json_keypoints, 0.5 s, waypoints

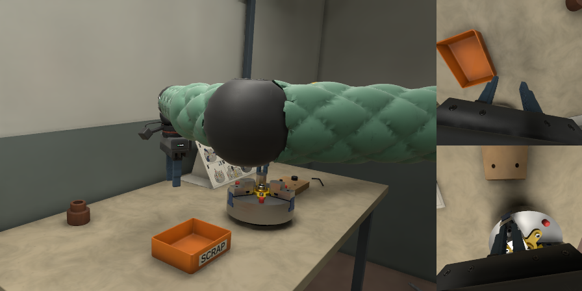R 761 16 125, 0 0 -100, -98 -20 0, 12. L 850 350 152, 0 0 -100, 87 -50 0, 46. Base. Camera 208 1048 451, 57 -80 -21, -81 -59 5
{"right": {"points": [761.2, 15.0, 245.3, 776.5, 18.8, 125.3, 745.4, 12.4, 125.3]}, "left": {"points": [850.4, 350.5, 271.6, 878.6, 333.8, 151.6, 821.6, 366.6, 151.6]}, "base": [0.0, 0.0, 0.000]}

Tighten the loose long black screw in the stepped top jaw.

{"right": {"points": [756.8, 16.1, 244.7, 763.4, 8.5, 124.7, 750.5, 24.3, 124.7]}, "left": {"points": [850.3, 350.4, 271.6, 878.6, 333.8, 151.6, 821.5, 366.7, 151.7]}}
